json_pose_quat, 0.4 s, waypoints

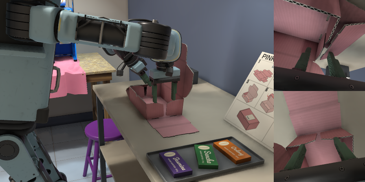R 494 -103 84, 1 0 -100, -100 0 -1, 70. L 512 119 84, 57 -2 -82, -2 100 -3, 42. Base. Camera 33 -1086 494, 31 89 -33, 94 -33 -1
{"right": {"position": [0.494, -0.103, 0.084], "rotation": [0.003, -0.706, 0.708, -0.001], "gripper": 0.070}, "left": {"position": [0.512, 0.119, 0.084], "rotation": [0.297, -0.014, 0.955, -0.013], "gripper": 0.042}, "base": [0.000, 0.000, 0.000]}

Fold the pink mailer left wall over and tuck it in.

{"right": {"position": [0.493, -0.104, 0.072], "gripper": 0.066}, "left": {"position": [0.515, 0.158, 0.123], "rotation": [0.265, -0.021, 0.957, -0.118], "gripper": 0.030}}
